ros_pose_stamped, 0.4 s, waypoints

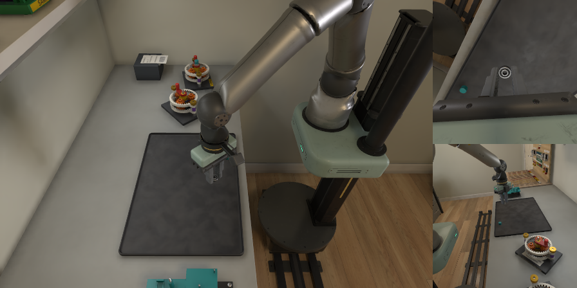R 445 309 87, 0 0 -100, 76 65 0, 21. Base. Camera 441 762 662, 0 -71 -71, -100 0 1
pose: {position: {x: 0.4446, y: 0.3091, z: 0.0868}, orientation: {x: -0.419, y: -0.908, z: -0.003, w: 0.000}}
gripper: {position: 0.0209}
base: {forward: 0.0000, left: 0.0000, turn_left: 0.000}

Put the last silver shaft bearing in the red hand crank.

pose: {position: {x: 0.4871, y: 0.1671, z: 0.1108}, orientation: {x: -0.419, y: -0.908, z: -0.001, w: 0.000}}
gripper: {position: 0.0105}
base: {forward: 0.0000, left: -0.0001, turn_left: 0.000}
